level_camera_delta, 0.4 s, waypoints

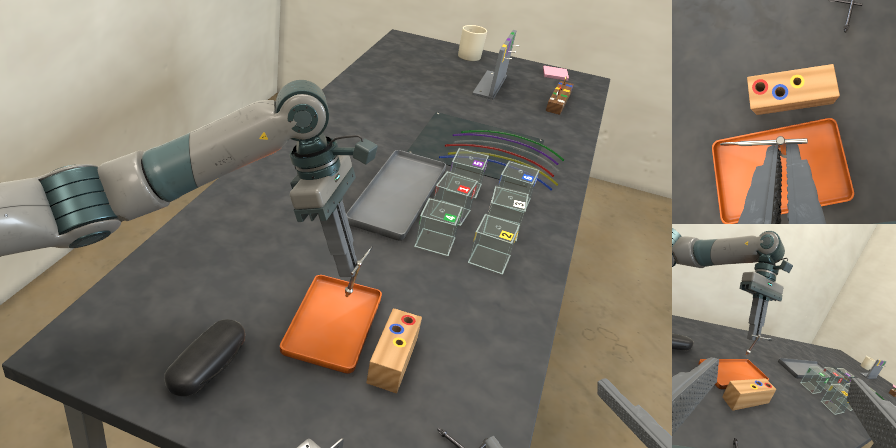R 281 558 455, -36 7 93, 88 -31 36, 128. L 75 647 806, 33 93 -13, -34 -1 -94, 6. Camera 791, 5 58 82, 100 -9 0

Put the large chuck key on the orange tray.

R500500500500500500500 L445550520506501516498
